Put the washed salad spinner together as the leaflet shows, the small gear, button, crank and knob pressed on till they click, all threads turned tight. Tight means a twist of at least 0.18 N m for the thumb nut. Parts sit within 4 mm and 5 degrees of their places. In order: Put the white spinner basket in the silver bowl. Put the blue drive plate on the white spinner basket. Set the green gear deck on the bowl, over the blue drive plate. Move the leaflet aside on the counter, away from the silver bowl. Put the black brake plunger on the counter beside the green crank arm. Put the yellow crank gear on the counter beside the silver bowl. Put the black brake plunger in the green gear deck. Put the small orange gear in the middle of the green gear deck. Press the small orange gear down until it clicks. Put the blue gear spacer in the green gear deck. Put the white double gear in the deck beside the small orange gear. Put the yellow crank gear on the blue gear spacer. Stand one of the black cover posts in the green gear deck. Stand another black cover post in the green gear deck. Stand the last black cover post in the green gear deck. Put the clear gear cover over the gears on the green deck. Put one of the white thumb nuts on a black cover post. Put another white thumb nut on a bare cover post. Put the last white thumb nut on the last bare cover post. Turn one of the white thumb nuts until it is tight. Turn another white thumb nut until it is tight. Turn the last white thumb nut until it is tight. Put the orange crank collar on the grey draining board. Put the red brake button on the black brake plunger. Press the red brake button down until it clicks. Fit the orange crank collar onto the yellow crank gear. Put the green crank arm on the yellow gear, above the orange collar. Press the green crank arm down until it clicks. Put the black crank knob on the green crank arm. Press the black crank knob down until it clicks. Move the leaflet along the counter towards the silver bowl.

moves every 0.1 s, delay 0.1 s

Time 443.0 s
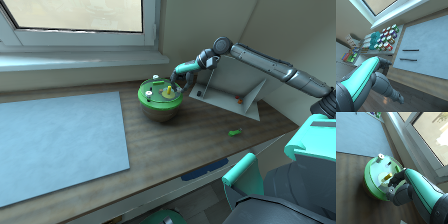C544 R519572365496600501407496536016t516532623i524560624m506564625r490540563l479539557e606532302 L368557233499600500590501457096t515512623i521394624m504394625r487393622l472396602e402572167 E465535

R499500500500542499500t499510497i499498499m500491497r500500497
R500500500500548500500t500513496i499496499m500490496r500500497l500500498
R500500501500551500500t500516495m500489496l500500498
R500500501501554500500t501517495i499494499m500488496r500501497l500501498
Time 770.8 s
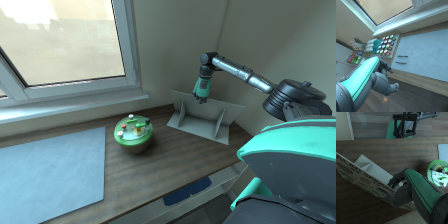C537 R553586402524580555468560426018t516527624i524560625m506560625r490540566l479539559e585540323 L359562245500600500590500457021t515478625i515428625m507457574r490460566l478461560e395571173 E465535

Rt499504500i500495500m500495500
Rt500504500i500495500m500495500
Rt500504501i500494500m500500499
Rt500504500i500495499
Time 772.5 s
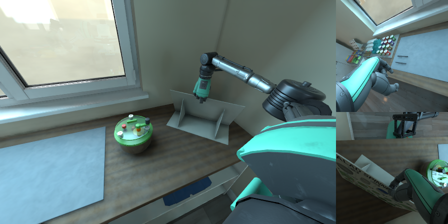C537 R553586402524580555468560426000t515542624i520554625m509554624r491540561l480539555e585540323 L359562245500600500590500457021t515478625i515428625m507457574r490460566l478461560e395571173 E465535

Ri497483492
R500498499
Ri499482492m502488494r499501498l500501499
hold
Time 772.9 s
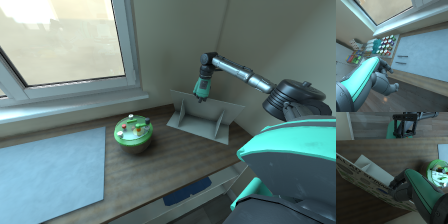C537 R553586402524580555468560426000t514542624i519554625m502554624r491540558l479539553e585540323 L359562245500600500590500457021t515478625i515428625m507457574r490460566l478461560e395571172 E465535

R500498500
Rt502531483i494484492r500501499l500501499
hold
R499498499
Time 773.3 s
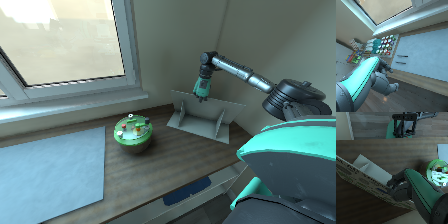C537 R553586402524580555468560426000t516541624i525553625m504554624r490541557l479540552e585540323 L359562245500600500590500457021t515478625i515428625m507457574r490460566l478461560e395571173 E465535

R499497499i499481491r500502499l500501499
R500495499
R500493500
R500490500t501531483i495484493m501489494
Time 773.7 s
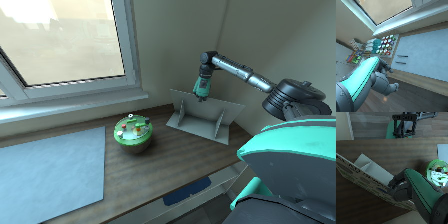C537 R552585402524580555468560426000t516541624i525553625m504554624r490542556l478541551e585540323 L359562245500600500590500457021t515478625i515428625m507457574r490460566l478461560e395571172 E465535

R500488499t501532483i494486494
R500486499
R500484499i497483492
R500482499
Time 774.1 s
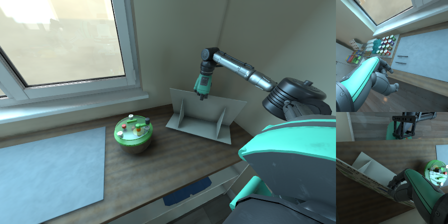C537 R553581402523580555468560426000t514541624i524553625m506554624r490543556l478542551e585539323 L359562245500600500590500457021t515478625i515428625m507457575r490460566l478461560e395571172 E465535

R500481500
R499482500i494486494
R499483500
R500485499
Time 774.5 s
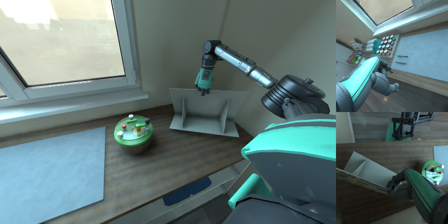C537 R553573402523580555468560426000t514541624i526551625m507555625r490543556l478542551e583538324 L359562245500600500590500457021t515478625i515428625m507457574r490460566l478461560e395571173 E465535

R500488499
R500491499i496485492m499487493
R500494500e500495500
R500495500
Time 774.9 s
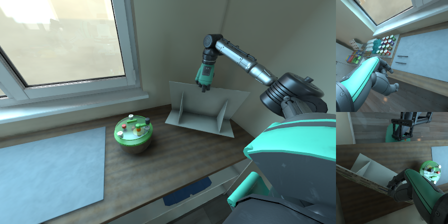C537 R552569402523580555468560426000t514541624i525552625m507555624r490543556l478542551e583537325 L359562245500600500590500457021t515478625i515428625m507457574r490460566l478461560e395571173 E465535

Rt503532483i493488494
hold
hold
hold
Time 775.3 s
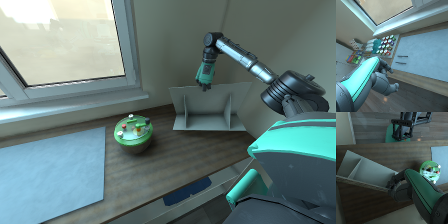C537 R553568402524580555468560426000t514541624i526550624m508556625r490543556l478542551e583535325 L359562245500600500590500457021t515478625i515428625m507457574r490460566l478461560e395571173 E465535

hold
R500500499
R500500499
Rt505532483i494487494
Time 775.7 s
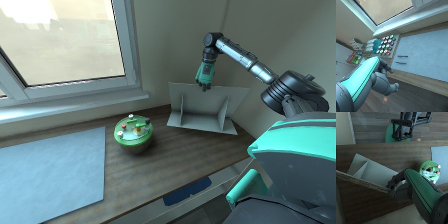C537 R552568402523580555468560426000t514541624i526551624m508555624r490543556l478542551e583535325 L359562245500600500590500457021t515478625i515428625m507457575r490460566l478461560e395571172 E465535

hold
hold
R499499499501501500500t506532483i495485493m497486493
R499499500501503500500
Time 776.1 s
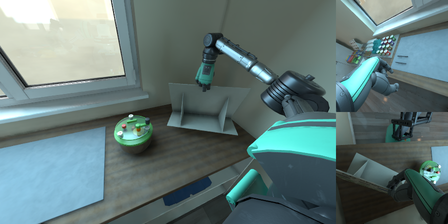C537 R552568402524580555468560426000t514541624i524552625m508555624r490543556l478542551e583535325 L359562245500600500590500457021t515478625i515428625m507457574r490460566l478461560e395571172 E465535

R500498500501504500500
R500498500501505500500
R499498500501507500500
R498499500500509500500
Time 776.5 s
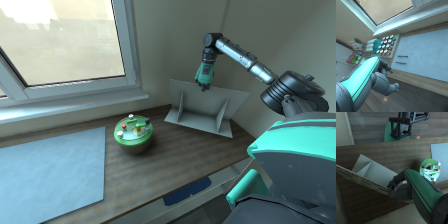C537 R552568402526580554464560429000t514541624i523553625m506555624r490543556l478542551e583535325 L359562245500600500590500457021t515478625i515428625m507457575r490460566l478461560e395571172 E465535

R498499500501511500500
R498499500501512500500
R499499500501514500500
R499498501501515500500
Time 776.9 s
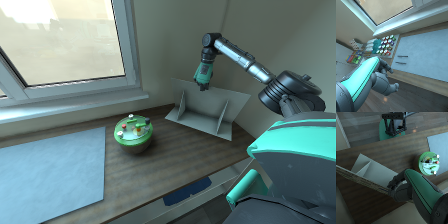C537 R552568402534580550454560435000t514541624i523553625m506555624r490543556l478542551e581536326 L359562245500600500590500457021t515478625i515428625m507457574r490460566l478461560e395571172 E465535

R499498501502516500500
R498499501502516500500t507532483i496483492m499488494
R498499501501515500500
R498499501501515500500
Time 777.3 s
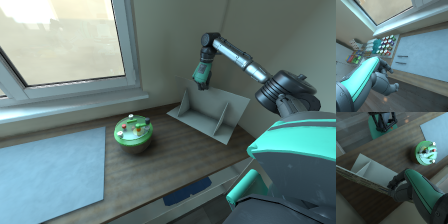C537 R552568402544579542440561448000t514541624i524552625m507555624r490543556l478542551e579536327 L359562245500600500590500457021t515478625i515428625m507457575r490460566l478461560e395571172 E465535

R499498501501516500500i494486493m498487494
R499499501502517500500
R499499501502517500500
R499499501501516499500t507533482i493489494m498486492
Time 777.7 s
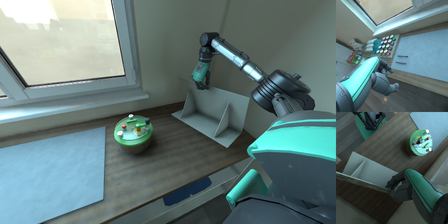C537 R552568402552579532430561463000t515541624i528550624m507555625r490543556l478542551e577536328 L359562245500600500590500457021t515478625i515428625m507457574r490460566l478461560e395571172 E465535

R499498502501515499500
R499498502501515500500
R499499501501516500500i493486493
R500499501501516499500
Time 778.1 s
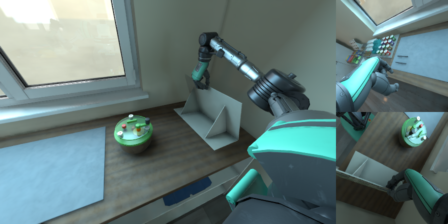C537 R552568403558579520423561481000t516541624i526551624m509555624r490543556l478542551e575536329 L359562245500600500590500457021t515478625i515428625m507457574r490460566l478461560e395571172 E465535

R499499500501516499500
R498499499502517499500
R498499498502516499500
R499499497501516499500e500497500
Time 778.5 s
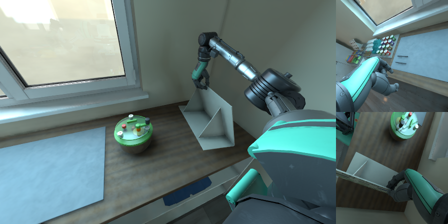C537 R552568402562578506421562500000t515541624i525552625m509555624r490543556l478542551e573536330 L359562245500600500590500457021t515478625i515428625m507457574r490460566l478461560e395571172 E465535

R499500495500516499500
R499500494501516499500
R498500493501516499500
R497499492501516499500t508533482m496486493
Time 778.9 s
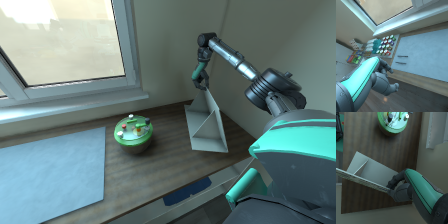C537 R551569400562578492424562519000t515541624i525552625m509555624r490543556l478542551e573536329 L359562245500600500590500457021t515478625i515428625m507457574r490460566l478461560e395571173 E465535

R497500491501516499500
R498500490500516499500
R498500490500516499500
R498500490500516499500
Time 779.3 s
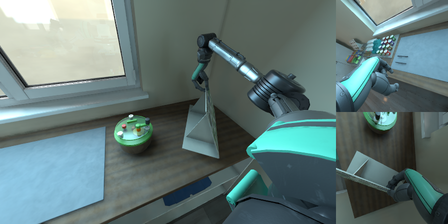C537 R550569396560577479431563537000t516541624i525552625m509555624r490543556l478542551e575536329 L359562245500600500590500457021t515478625i515428625m507457574r490460566l478461560e396571173 E465535

R498500490501516499500
R498500489500516499500
R498500489500516499500
R498501489500517499500
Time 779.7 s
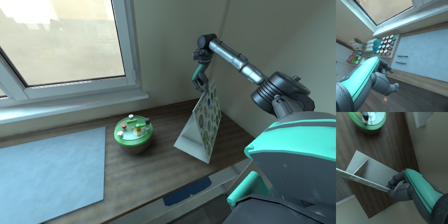C537 R549569392554577466442563552000t516541624i525552625m509555624r490543556l478542551e578537327 L359562245500600500590500457021t515478625i515428625m507457574r490460566l478461560e395571172 E465535

R498501490500517499500
R499500491500516499500t509533482m496485492
R499499492500516499500
R499500492500516499500m498486493
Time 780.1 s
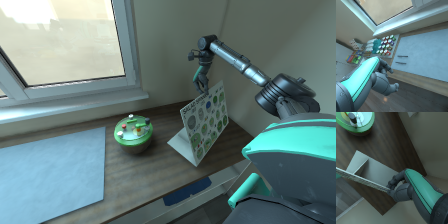C537 R548570387545577455456563564000t515541624i525552625m507555624r490543556l478542551e580538326 L359562245500600500590500457021t515478625i515428625m507457575r490460566l478461560e395571173 E465535

R500500492500516499500m504492497
R500500494500515499500t506534482i494482492m503497499
R500499496500513499500t503533482m500494497
R500499497499511499500i494481491m500492496
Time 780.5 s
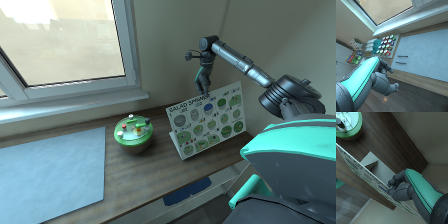C537 R548570384534577446473563572000t519541624i525555625m505553624r490543556l478542551e583538325 L359562245500600500590500457021t515478625i515428625m507457574r490460566l478461560e395571173 E465535

R500499497499510499500t504531483i497479490m500490495
R500499498499509499500e501497499
R501499499500508499500t501532483i494481491
R501499499500507499500
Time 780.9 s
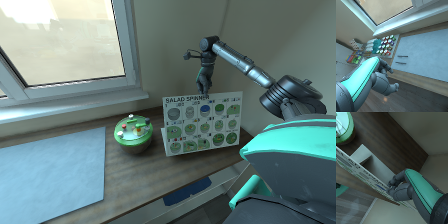C537 R547571383526576441484564575000t519542624i524554626m506554624r490543556l478542551e583538324 L359562245500600500590500457021t515478625i515428625m507457574r490460566l478461560e396571173 E465535

R501499499500505500500t501531483i496480490
hold
R500499500499501500500
Rt500532483i495481491m499492496
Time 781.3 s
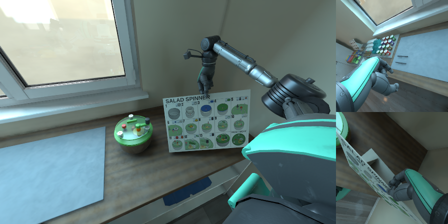C537 R548570383522576439490564576000t520541624i525555626m506553624r490543556l478542551e584537324 L359562245500600500590500457021t515478625i515428625m507457574r490460566l478461560e395571173 E465535

Ri494483492m499491495
R500499500500500500500
Rt502531483i498479490m499489494
R502499500500499500500
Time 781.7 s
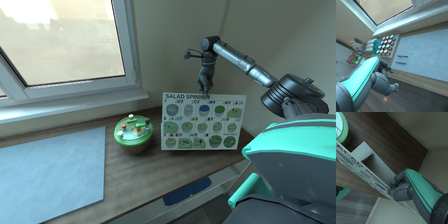C537 R547570383522576439490564576000t517542624i520555625m506554624r490543556l478542551e583537324 L359562245500600500590500457021t515478625i515428625m507457574r490460566l478461560e395571172 E465535

R503499500500498500500t501531483m500492496
R504501500500496500500t500531483i497480490m501493497
R506502501499495500500
R508503502499495500500i496481491m500491496
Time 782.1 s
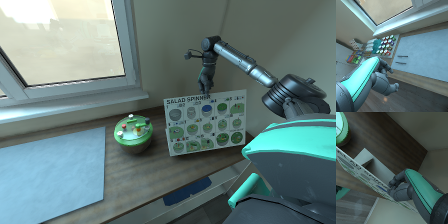C537 R549571383524576440488564576000t517542624i523554625m506554624r490543556l478542551e584537324 L359562245500600500590500457021t515478625i515428625m507457574r490460566l478461560e395571173 E465535

R509504502500494500500t500531483m499490494
R508504501500494500500i496483492m499489494
R508504501500494500500t499532483i495485494
R506504501500495500500i494488494
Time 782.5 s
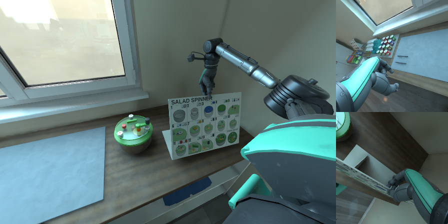C537 R552573384528576442482564575000t517541624i527552625m506554624r490543556l478542551e585538323 L359562245500600500590500457021t515478625i515428625m507457575r490460566l478461560e395571172 E465535

R504505501500496500500i493490495
R502505500i494488494
R501505500i495485493
R497505501
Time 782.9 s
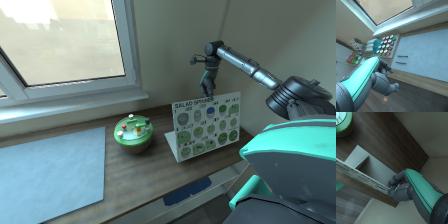C537 R554575384532576444478564574000t516541624i525553625m507555624r490543556l478542551e586538322 L359562245500600500590500457021t515478625i515428625m507457574r490460566l478461560e395571173 E465535

R493505502
R491506503i494488494
R490507503
R491507503
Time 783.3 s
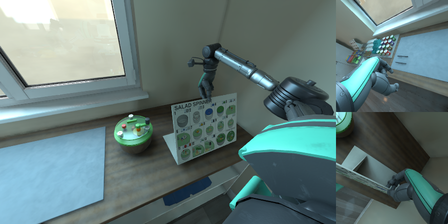C537 R552578385532576444478564574000t516541624i527552624m507555624r490543556l478542551e585539323 L359562245500600500590500457021t515478625i515428625m507457575r490460566l478461560e395571173 E465535

R491507503i495486494
R492507503
R492507503
R493506503
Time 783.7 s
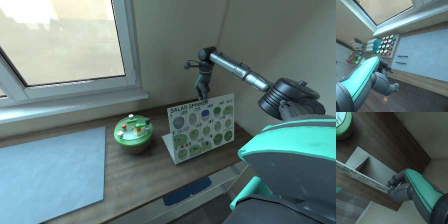C537 R548581387531576443478564574000t516541624i527552625m507555624r490543556l478542551e582540325 L359562245500600500590500457021t515478625i515428625m507457574r490460566l478461560e395571173 E465535

R494505503t502532482i493488494m498489495
R497503501
R499502500
Rt502532483i495484492m499489495
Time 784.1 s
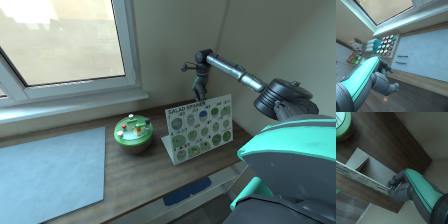C537 R546584388532576443478564574000t515541624i524553625m506555624r490543556l478542551e580541326 L359562245500600500590500457021t515478625i515428625m507457574r490460566l478461560e396571172 E465535

Rt503531483i496482491
Ri497480490
Ri500478489m500490496
R499499500i498481491
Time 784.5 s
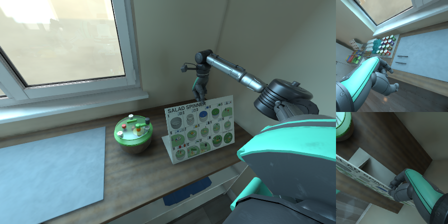C537 R546584388531576443478564574000t514542624i521554625m505555625r490543556l478542551e580541326 L359562245500600500590500457021t515478625i515428625m507457575r490460566l478461560e395571173 E465535

R499500501t502531483i496484492
R499501503
R499501504i497482491m501490495
R498501504
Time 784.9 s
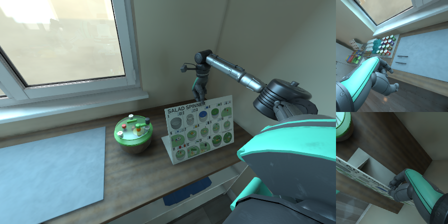C537 R546585388531576444478564574000t513542624i521553625m505555625r490543556l478542551e580541326 L359562245500600500590500457021t515478625i515428625m507457575r490460566l478461560e395571173 E465535

R498501503
R499501502i496484493
hold
hold
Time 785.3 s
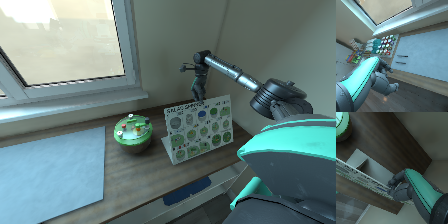C537 R545585390531576443478564574000t515541624i524553625m507555625r490543556l478542551e578541327 L359562245500600500590500457021t515478625i515428625m507457574r490460566l478461560e395571173 E465535

hold
Rt501517493i499491496m499494497
Rt501500500i501500500m500499500
Rt500499500i500501500m500501500
Rt500499500i499502500m500502500
Rt499499500i500502500m500503500
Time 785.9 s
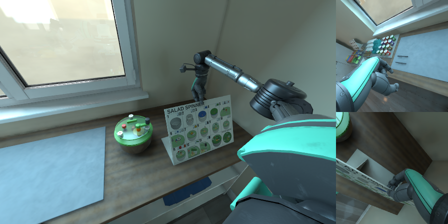C537 R545585390531576443478564574001t515539624i524554625m507555625r490543556l478542551e578541327 L359562245500600500590500457021t515478625i515428625m507457574r490460566l478461560e395571173 E465535

Rt500498500i500503500m500503500
Rt500491500i500509500m500509500r500499504l500499503
Rt500486500i501516499m500513500
Rt500483500i500521498m500518500r500498507l501498506
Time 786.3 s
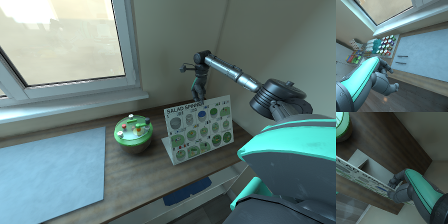C537 R545585390532576443478564574012t515534624i524561625m507562625r490542558l478541552e578541327 L359562245500600500590500457021t515478625i515428625m507457574r490460566l478461560e395571173 E465535

Ri500512500m500510500l501499503
Ri499504501r500500504l500500502
Rr500500502l500500502
R500498501r500500502
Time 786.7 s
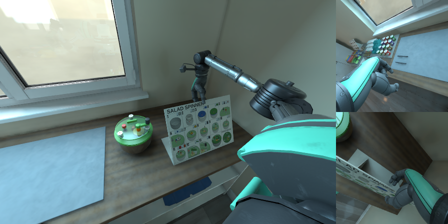C537 R545585390532576443478564574040t515520624i524576625m507575625r490541563l478540556e578541327 L359562245500600500590500457021t515478625i515428625m507457574r490460566l478461560e395571173 E465535

R499494503
R498489505r500500502l500500502
R497485508
R496482509
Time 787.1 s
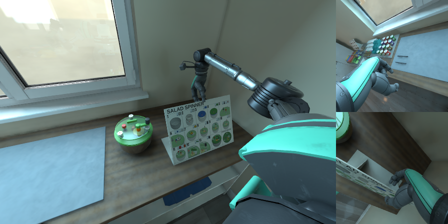C537 R545582391531576443478564574040t515519624i523575626m507575625r490541566l478539559e576541328 L359562245500600500590500457021t515478625i515428625m507457575r490460566l478461560e395571173 E465535

R496480510
R496480510r500499500
R496483509
R498488506
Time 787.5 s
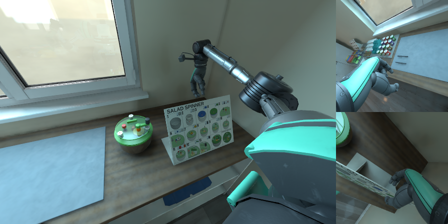C537 R543575395531576443478564574040t515519624i523574626m507575625r490540566l478540559e570538331 L359562245500600500590500457021t515478625i515428625m507457574r490460566l478461560e395571173 E465535

hold
hold
R500500500
hold
R500495500t500495500i500505500m499505500
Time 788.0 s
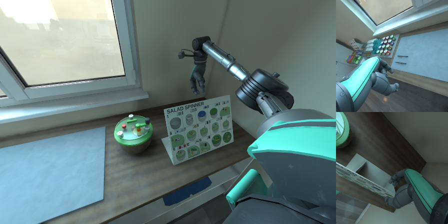C537 R543572397532576443478564574040t515519624i523574626m507575625r490540566l478540559e567537332 L359562245500600500590500457021t515478625i515428625m507457575r490460566l478461560e395571173 E465535

R500487500
R500479499
R500473497m500501500
R504473490
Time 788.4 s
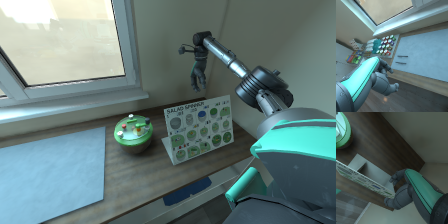C537 R543566396532576443478564574050t515515624i523579626m506580625r490540566l478540559e566535332 L359562245500600500590500457021t515478625i515428625m507457574r490460566l478461560e395571173 E465535

R508477479e524493491
R513482469e538493484
R516484460e545490479
R516487457e544489475 Le500500499
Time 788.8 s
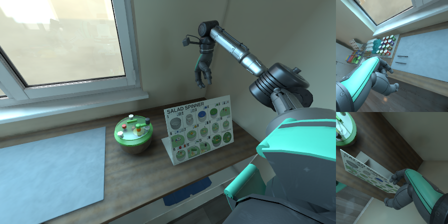C537 R546558387532576444478563574050t515514624i523579625m506579625r490540566l478540559e575532329 L359562245500600500590500457021t515478625i515428625m507457574r490460566l478461560e396571173 E465535

R515490459e538491475 Le500500498
R512496466e528497479
R509502474e521501483
R505504483
